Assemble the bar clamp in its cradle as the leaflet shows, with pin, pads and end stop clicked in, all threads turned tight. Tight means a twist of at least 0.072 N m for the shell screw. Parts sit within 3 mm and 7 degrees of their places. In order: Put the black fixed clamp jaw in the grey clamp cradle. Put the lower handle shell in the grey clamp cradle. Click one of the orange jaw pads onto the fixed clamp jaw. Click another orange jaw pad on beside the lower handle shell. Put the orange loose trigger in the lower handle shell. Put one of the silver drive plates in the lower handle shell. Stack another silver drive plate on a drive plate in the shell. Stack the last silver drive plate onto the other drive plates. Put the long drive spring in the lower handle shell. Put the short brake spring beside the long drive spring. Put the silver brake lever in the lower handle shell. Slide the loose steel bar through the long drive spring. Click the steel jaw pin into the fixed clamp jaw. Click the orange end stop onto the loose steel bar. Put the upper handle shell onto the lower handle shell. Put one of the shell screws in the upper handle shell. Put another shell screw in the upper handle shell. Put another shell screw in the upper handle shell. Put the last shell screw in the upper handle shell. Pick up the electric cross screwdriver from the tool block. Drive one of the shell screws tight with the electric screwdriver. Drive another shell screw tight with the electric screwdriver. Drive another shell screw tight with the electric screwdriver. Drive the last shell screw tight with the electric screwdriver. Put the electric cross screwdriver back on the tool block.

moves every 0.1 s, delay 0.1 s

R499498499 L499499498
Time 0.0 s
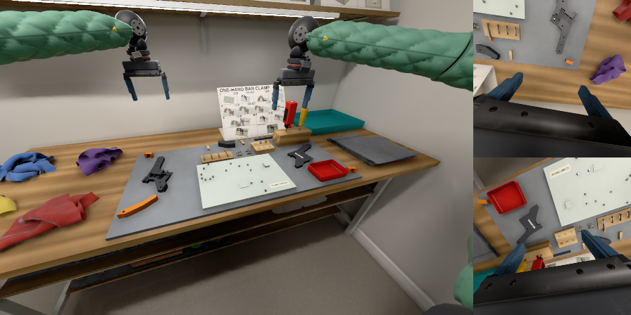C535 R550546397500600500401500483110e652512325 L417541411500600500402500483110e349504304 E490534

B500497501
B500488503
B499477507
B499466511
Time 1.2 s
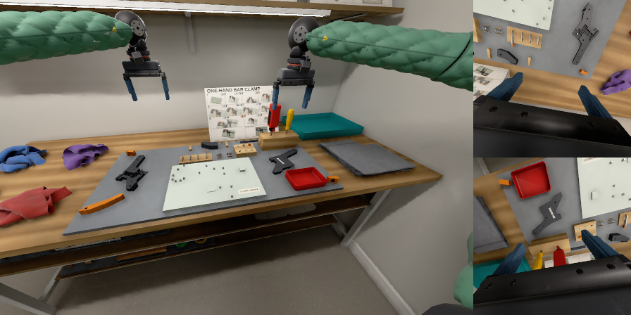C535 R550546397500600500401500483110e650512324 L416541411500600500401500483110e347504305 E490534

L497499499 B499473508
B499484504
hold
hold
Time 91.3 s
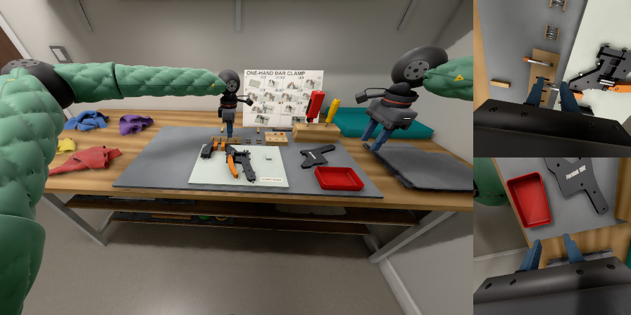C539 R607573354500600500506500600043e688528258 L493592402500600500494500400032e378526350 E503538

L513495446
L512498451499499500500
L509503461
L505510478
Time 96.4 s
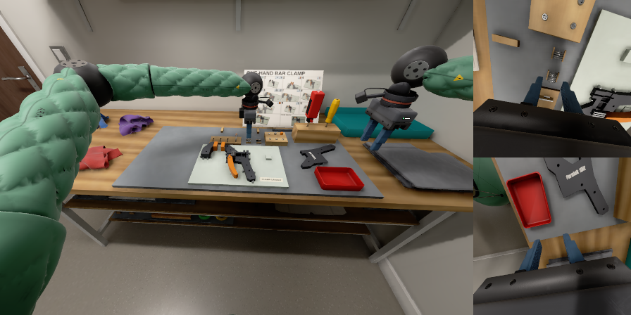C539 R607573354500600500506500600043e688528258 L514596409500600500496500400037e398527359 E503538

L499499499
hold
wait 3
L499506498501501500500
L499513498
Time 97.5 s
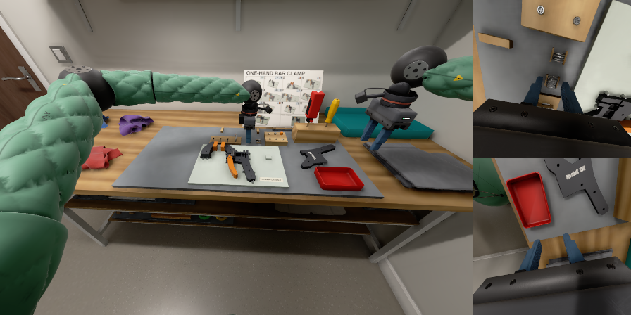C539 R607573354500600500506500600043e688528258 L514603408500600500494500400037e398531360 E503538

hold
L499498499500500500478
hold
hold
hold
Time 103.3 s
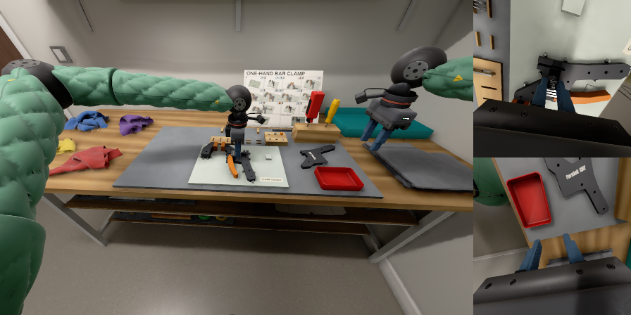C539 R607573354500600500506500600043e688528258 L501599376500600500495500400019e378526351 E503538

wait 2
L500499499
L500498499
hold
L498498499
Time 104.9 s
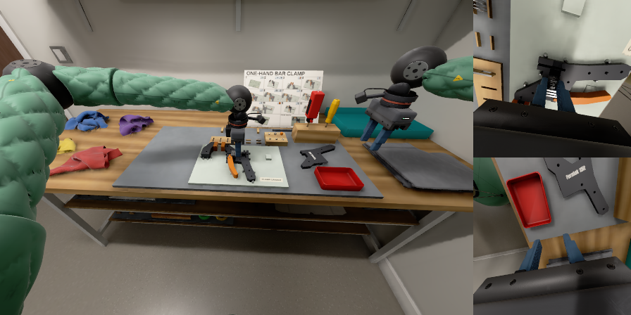C539 R607573354500600500506500600043e688528258 L502599376500600500495500400019e379526351 E503538

L498499499
hold
L498499498
hold
hold
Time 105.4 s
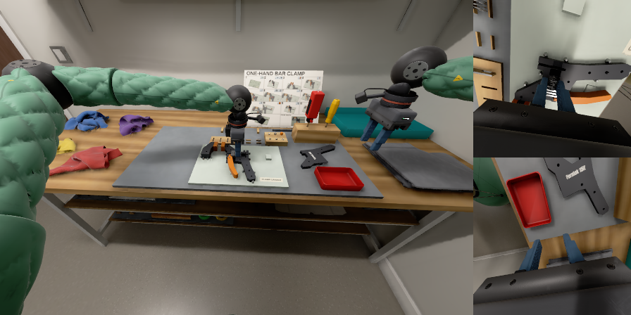C539 R607573354500600500506500600043e688528258 L501599376500600500495500400019e378526351 E503538

L499499498
hold
hold
L500498499
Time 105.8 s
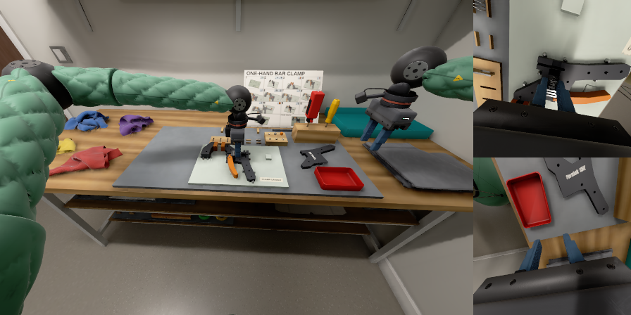C539 R607573354500600500506500600043e688528258 L501599375500600500495500400019e378526351 E503538

hold
L499499500
hold
hold
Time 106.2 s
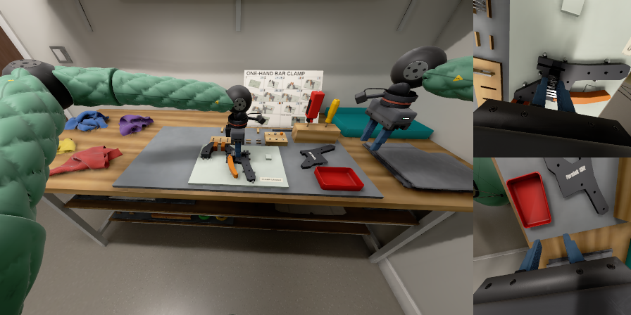C539 R607573354500600500506500600043e688528258 L501599376500600500495500400019e378526351 E503538

L499499499
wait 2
L499494499
L499489499
L499490499
hold
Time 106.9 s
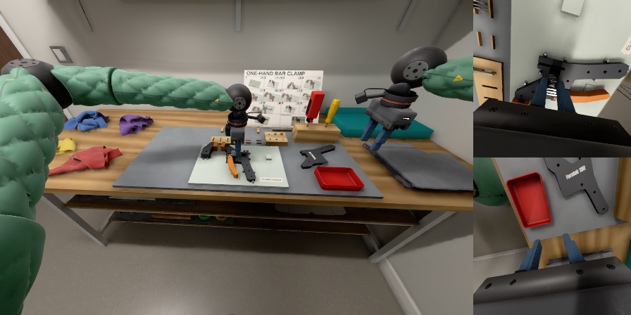C539 R607573354500600500506500600043e688528258 L501597376500600500495500400019e378526351 E503538

hold
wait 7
L500500499
L500501499
L500502499
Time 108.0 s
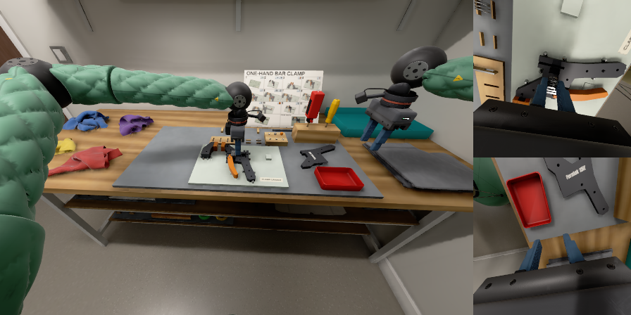C539 R607573354500600500506500600043e688528258 L502596376500600500495500400019e378525351 E503538

hold
L499501499
L499502499
L499502499
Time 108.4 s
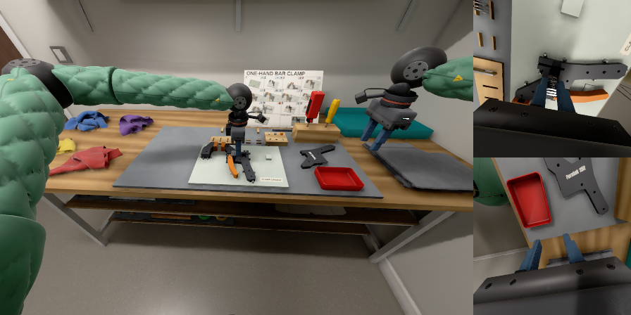C539 R607573354500600500506500600043e688528258 L502597376500600500495500400019e379526351 E503538

L499502499
L499502499
L499499499
hold
hold
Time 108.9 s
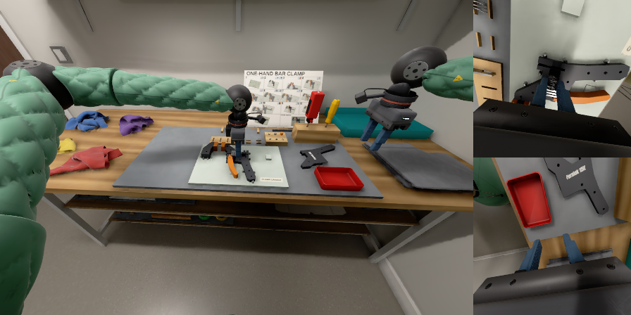C539 R607573354500600500506500600043e688528258 L502598376500600500495500400019e378527351 E503538

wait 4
L500499499
hold
L500498500
L499498500
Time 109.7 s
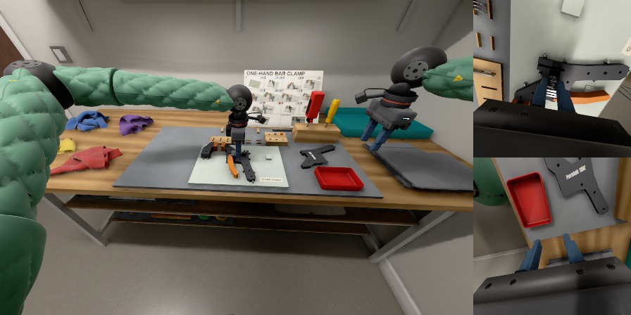C539 R607573354500600500506500600043e688528258 L502598376500600500495500400019e379527351 E503538

L498499500
L497499498
hold
L499499498
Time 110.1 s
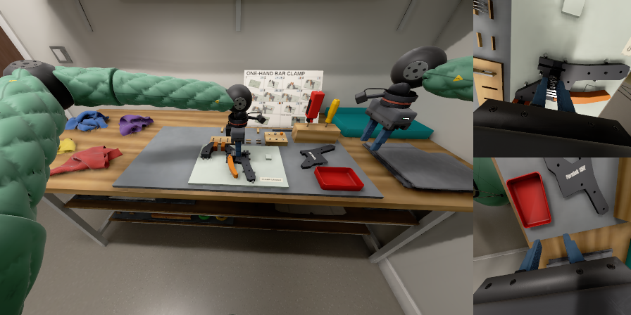C539 R607573354500600500506500600043e688528258 L502598376500600500495500400019e378527351 E503538

L501499499
L502499499
L501498500
L500498501
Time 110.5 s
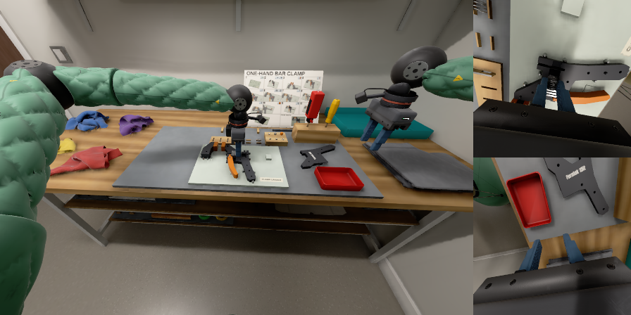C539 R607573354500600500506500600043e688528258 L502598376500600500495500400019e379527351 E503538

L499498501
L498499500
L497499499
hold
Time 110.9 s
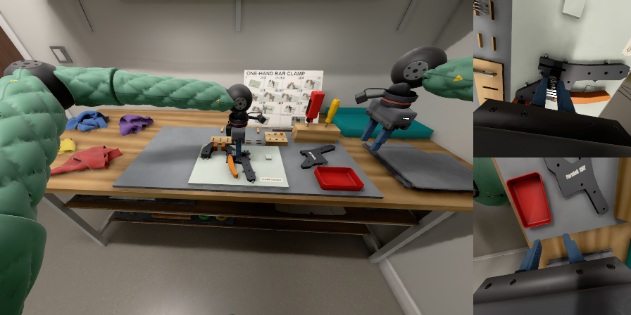C539 R607573354500600500506500600043e688528258 L502598376500600500495500400019e379527351 E503538

L498499498
L498499498
L498499498
L499498497
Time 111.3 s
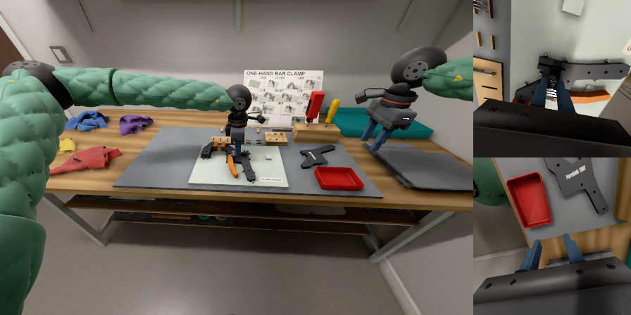C539 R607573354500600500506500600043e688528258 L501598376500600500495500400019e378527351 E503538

hold
L501499498
L501499499
L501499499
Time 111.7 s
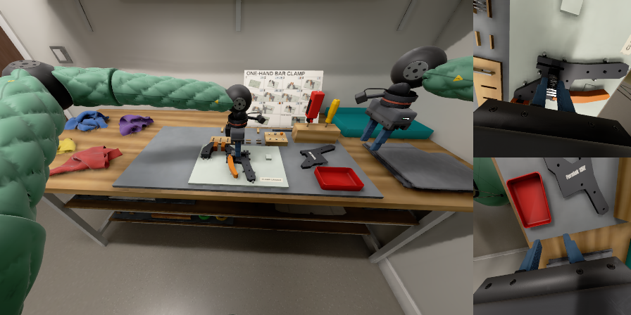C539 R607573354500600500506500600043e688528258 L502598375500600500495500400019e378527351 E503538

L500499500
L499499501
L499500501
L499501500
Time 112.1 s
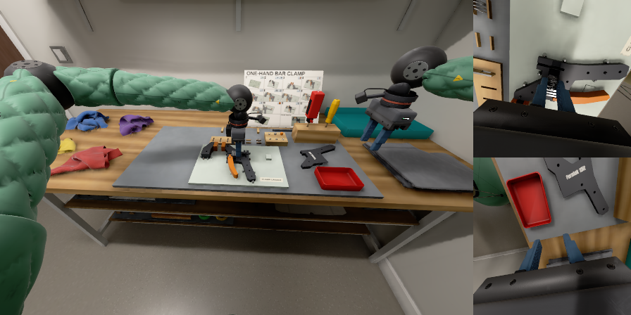C539 R607573354500600500506500600043e688528258 L502598376500600500495500400019e379527351 E503538

hold
hold
hold
L499499498500500500510
L499499499500500500508
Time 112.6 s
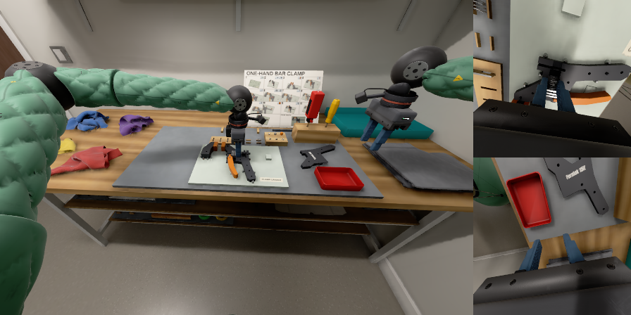C539 R607573354500600500506500600043e688528258 L502599376500600500495500400019e379527351 E503538

L499499499
hold
L499496499
L499489499
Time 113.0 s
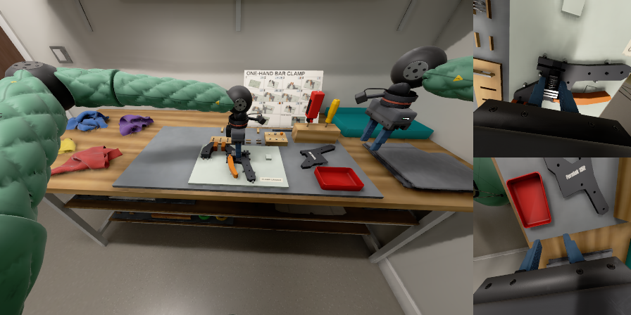C539 R607573354500600500506500600043e688528258 L502599376500600500495500400027e379527351 E503538

L501483502
L506481508
L514484518501500500511
L525491532e534498515
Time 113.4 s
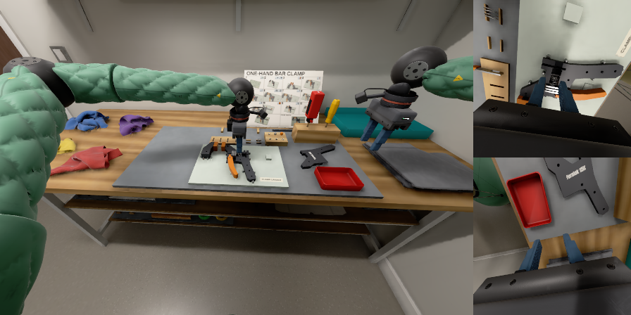C539 R607573354500600500506500600043e688528259 L504593378500600500495500400027e380525352 E503538

L533497542e543502519
L537500546e548506520
L537499546e550508519
L534499543500501500500e549509517
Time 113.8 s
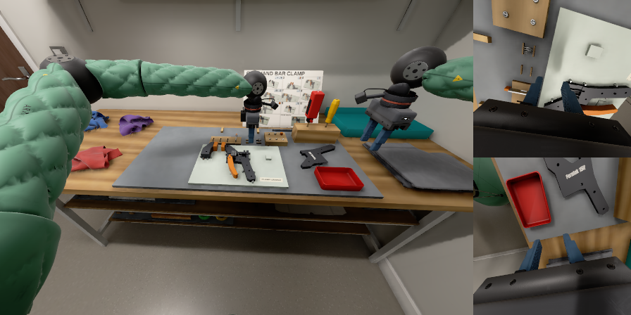C539 R607573354500600500506500600043e688528258 L517592395500600500495500400038e394524357 E503538

L527502535e540509513
L516509521e527511509
L507511509
L501506502
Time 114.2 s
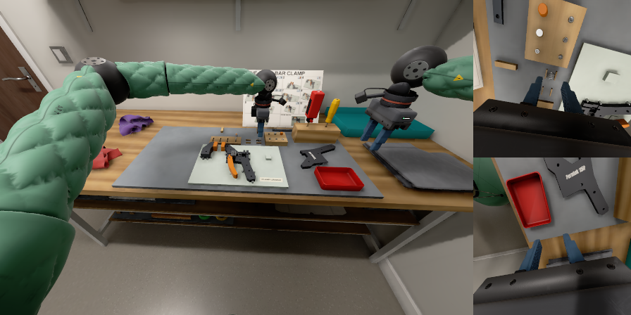C539 R606573354500600500506500600043e688528258 L527594407500600499494499400038e408526362 E503538

hold
hold
hold
hold
hold
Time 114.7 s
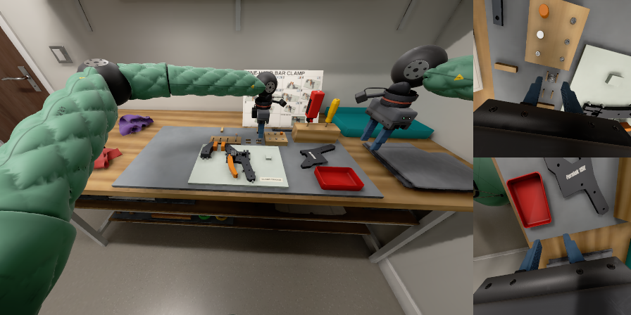C539 R606573354500600500506500600043e688528258 L527595408500600500494500400038e409527362 E503538

L499499499
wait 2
L499506499
L499513499
L498518499500501500500
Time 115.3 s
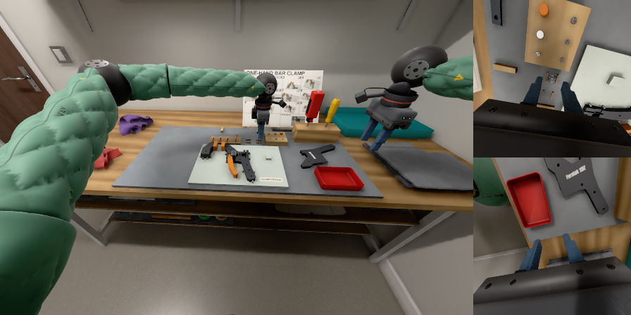C539 R606573354500600500506500600043e688528258 L527597408500600500494500400038e409528363 E503538

L499515499
L499509499
hold
hold
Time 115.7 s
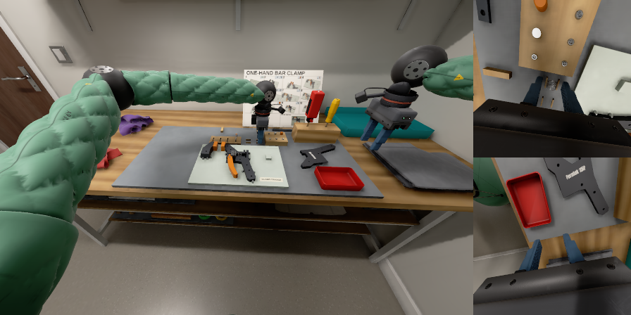C539 R606573354500600500506500600043e688528258 L527603408500600500493500400038e410531363 E503538

L499499499501500500477
hold
hold
L499498499
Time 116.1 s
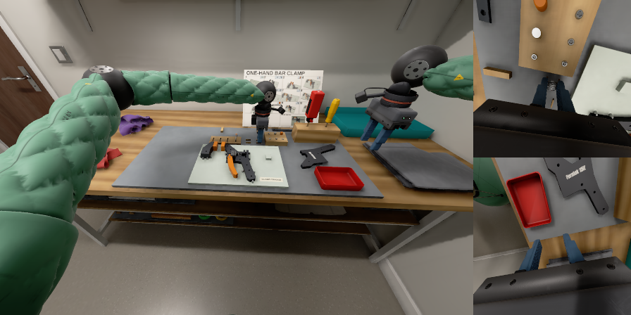C539 R606573354500600500506500600043e688528258 L527603408500600501493501400019e410531363 E503538

L499495499
L499489499500500499494
L497484496
L493480490
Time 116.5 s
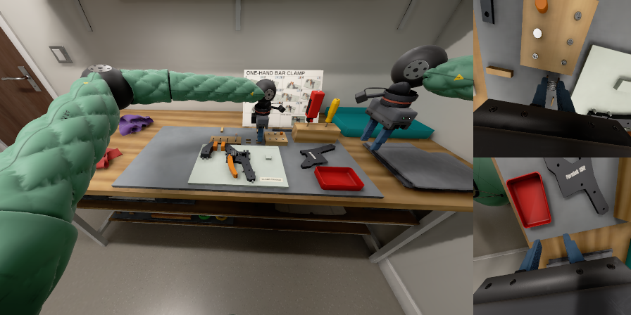C539 R606573354500600500506500600043e688528258 L527601408500600501493501400019e409531363 E503538

L487481478
L479486465
L472491455499499500500
L469492451e468493488
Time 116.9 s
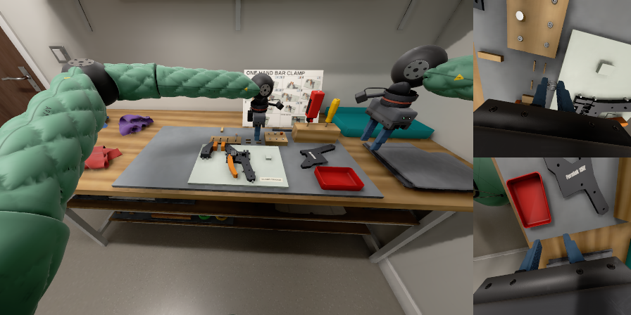C539 R606573354500600500506500600043e688528258 L521595398501600501493501400019e402527360 E503538

L470492451
L472493454
L478500464
L486508478
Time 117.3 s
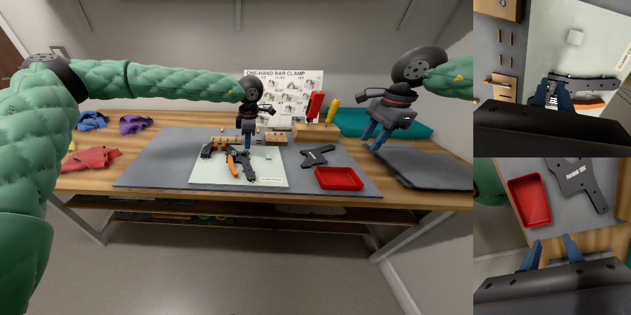C539 R607573354500600500506500600043e688528258 L510592379501600501494501400019e387524355 E503538

L494511490
L498506496
hold
hold
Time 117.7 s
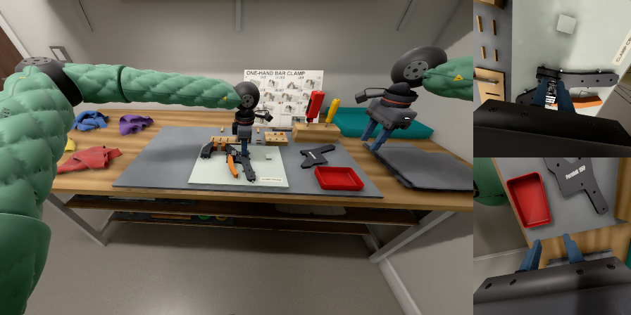C539 R607573354500600500506500600043e688528258 L507596375500600500494500400019e384525353 E503538

hold
hold
hold
hold
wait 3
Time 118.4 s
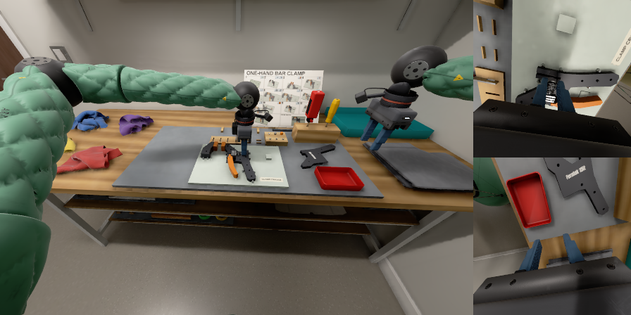C539 R607573354500600500506500600043e688528258 L507596375500600500494500400019e384525353 E503538

L499499499
L499501499
L500502500
L500502500500499500500
L500502499
L500502499
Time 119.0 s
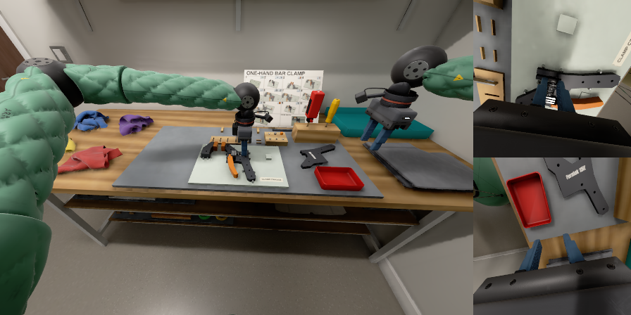C539 R607573354500600500506500600043e688528258 L508597375500600500495500400019e384526354 E503538

L499502499
L499501499
L499501499
L499502499
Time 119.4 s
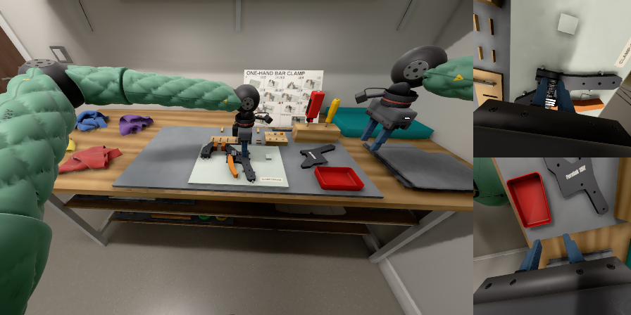C539 R607573354500600500506500600043e688528258 L508598375500600500495500400019e384527354 E503538

hold
L499500499
hold
hold
L499499499501500500510
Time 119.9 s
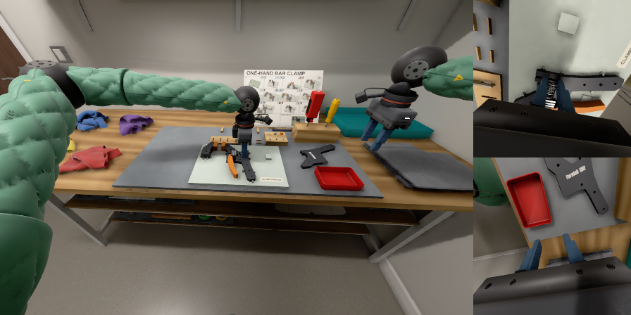C539 R607573354500600500506500600043e688528258 L508599375500600500495500400019e384527354 E503538

L499499499500500500508
L499499499500500500500
hold
L499496499
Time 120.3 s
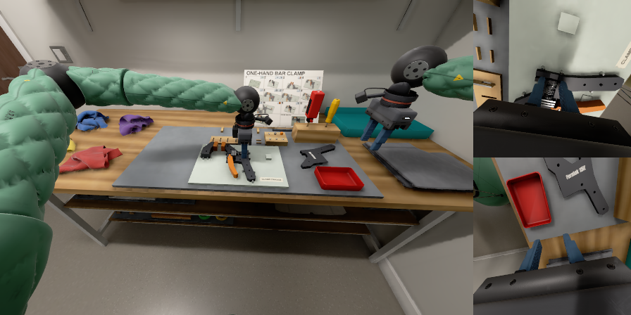C539 R607573354500600500506500600043e688528258 L508599375500600500495500400027e384527354 E503538

L499489499
L499483502500497500500
L498480508500490500500e505491500
L496484516500481500495e504491500
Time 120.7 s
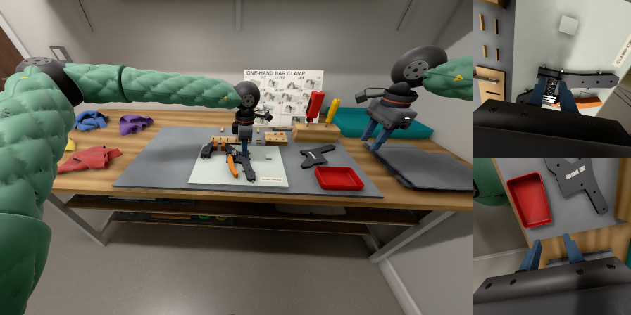C539 R607573354500600500506500600043e688528258 L508595376500600500498500400027e384525354 E503538

L494491524500471500500e505495501
L492497531500464500500e505499502
L491500533500462500500e507501503
L492499533501462500500e507499503
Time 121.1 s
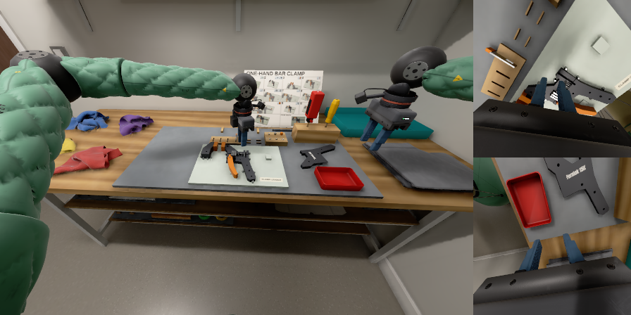C539 R607573354500600500506500600043e688528258 L505592387500600500540500408022e384522353 E503539

L492498533501462500500e510499504
L492498532501463500500e510499504
L492499533500461500500e511501505
L492499532500462500500e511501505
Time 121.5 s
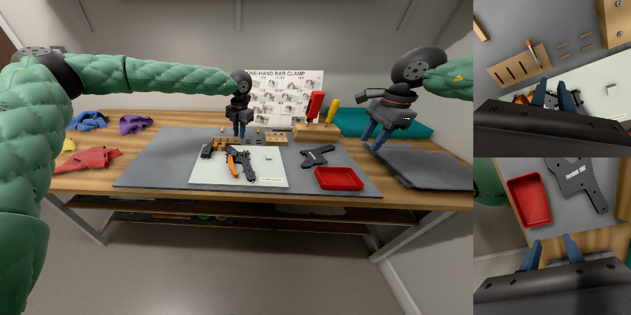C539 R607573354500600500506500600043e688528258 L502592401500600500582500442022e386520353 E503538

L492499532501462500500e511501505
L493502528501467500500e513502506
L496508518501478500500
L497511508500490500500
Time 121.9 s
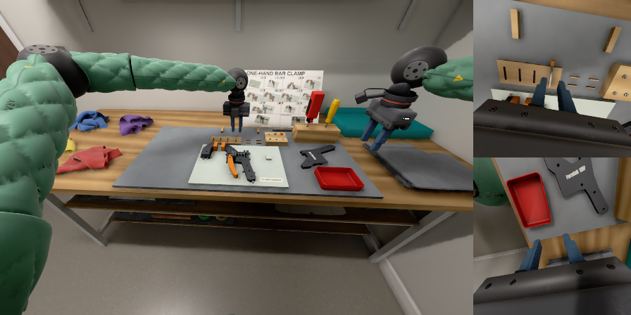C539 R607573354500600500506500600043e688528258 L500593413500600500599500489022e389520354 E503538

L498506502500496500500
L498501500
hold
hold
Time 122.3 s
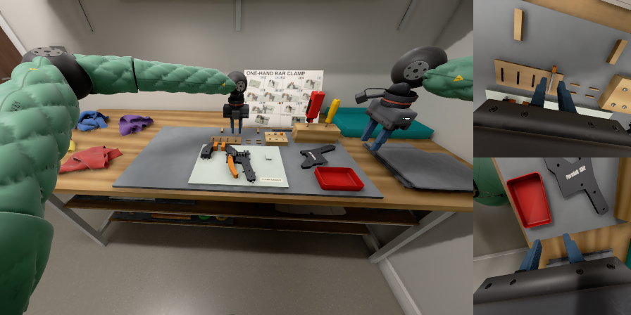C539 R607573354500600500506500600043e688528258 L500596415500600499600500494022e390521355 E503538

L500498499
hold
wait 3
L499505499
L499511499
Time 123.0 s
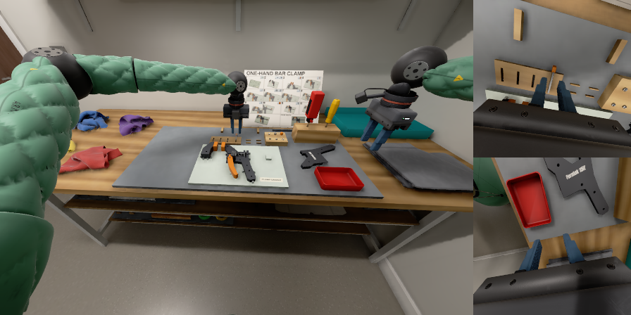C539 R607573354500600500506500600043e688528258 L500596415500600500600500494022e390521355 E503538

L499515499
L499513499
L499508499
L498501499501500500500
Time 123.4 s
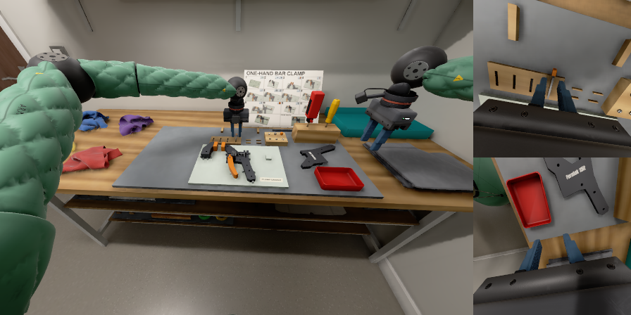C539 R607573354500600500506500600043e688528258 L500602415500600499600500494022e390524355 E503538

hold
L499498499
hold
L499499499500500500478
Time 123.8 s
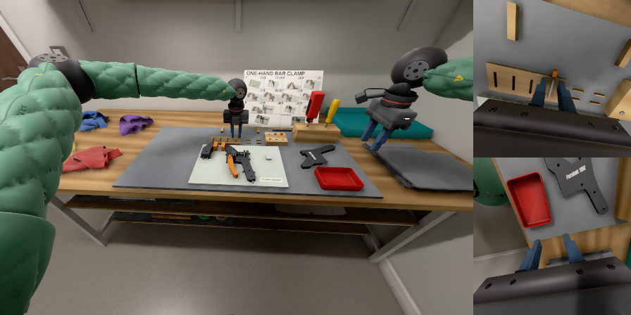C539 R607573354500600500506500600043e688528258 L500603415500600500600501494022e390524355 E503538

hold
hold
hold
hold
